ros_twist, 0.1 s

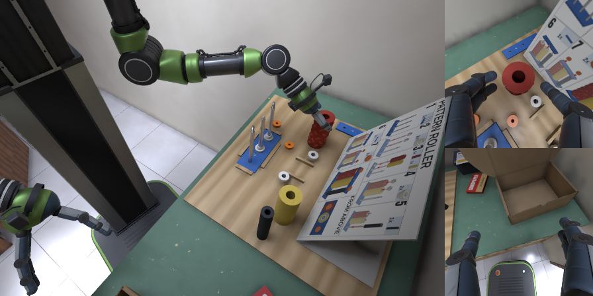R 359 -144 179, 70 0 -71, 1 -100 0, 126, tips 0 -75 146, 12 74 147, -12 74 147. L 460 567 137, 32 56 -77, 87 -50 0, 72, tips 0 45 145, 12 -44 147, -12 -44 147. Base. Camera 678 -9 687, -48 40 -78, 67 74 -4

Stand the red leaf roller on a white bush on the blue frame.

right_twist: {linear: {x: 0.000, y: 0.000, z: 0.000}, angular: {x: 0.00, y: 0.00, z: 0.00}}
right_gripper: {position: 0.126}
right_thumb: {thumb_x: 0.000, thumb_y: 0.000, thumb_z: 0.000}
right_index: {index_x: 0.000, index_y: 0.000, index_z: 0.000}
right_middle: {middle_x: 0.000, middle_y: 0.000, middle_z: 0.000}
left_twist: {linear: {x: 0.021, y: 0.029, z: -0.039}, angular: {x: 0.00, y: 0.00, z: 0.00}}
left_gripper: {position: 0.071}
left_thumb: {thumb_x: 0.000, thumb_y: -0.026, thumb_z: 0.000}
left_index: {index_x: 0.000, index_y: 0.013, index_z: 0.001}
left_middle: {middle_x: 0.000, middle_y: 0.017, middle_z: 0.000}
cmd_vel: {linear: {x: 0.000, y: 0.000}, angular: {z: 0.00}}
